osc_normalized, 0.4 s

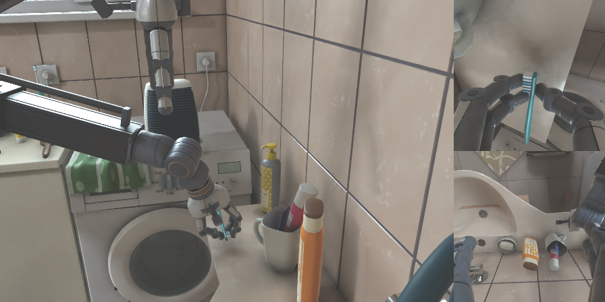R 633 -221 436, 0 0 -100, 0 100 0, 126, tips 0 -75 146, 12 74 147, -12 74 147. L 753 -7 36, 36 21 -91, -93 -2 -38, 7, tips 0 14 145, 12 -12 146, -12 -7 146. Camera 627 -793 567, 16 91 -38, 98 -18 -3

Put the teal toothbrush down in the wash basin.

[0.000, 0.000, 0.000, 0.000, 0.000, 0.000, -1.00, 0.000, 0.000, 0.000, 0.000, 0.000, 0.000, 0.000, 0.000, 0.000, -0.001, -0.003, -0.081, 0.000, 0.005, -0.005, 1.00, 0.000, 0.000, 0.000, 0.000, 0.000, 0.000, 0.000, 0.000, 0.000]
